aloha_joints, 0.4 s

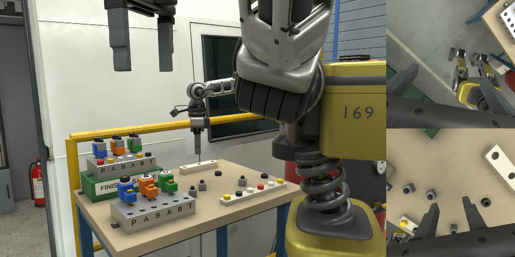R joints 90 75 -97 112 -93 83 16, 385 -348 132, 0 1 -100, 36 -93 -1, 42. L joints 16 129 28 126 -33 97 -136, 225 257 412, 0 0 -100, 0 -100 0, 110. Torso joints 446. Base. Camera 0 643 391, 37 -91 -17, -93 -37 -2
[0.274, 2.246, 0.482, 2.204, -0.575, 1.687, -2.365, 1.00, 1.570, 1.315, -1.701, 1.954, -1.615, 1.446, 0.274, 0.38, 0.446, 0.000, 0.000, 0.000]

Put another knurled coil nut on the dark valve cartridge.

[0.275, 2.246, 0.481, 2.204, -0.575, 1.688, -2.365, 1.00, 1.413, 1.508, -1.766, 1.807, -1.668, 1.233, -0.675, 0.38, 0.446, 0.000, 0.000, 0.000]
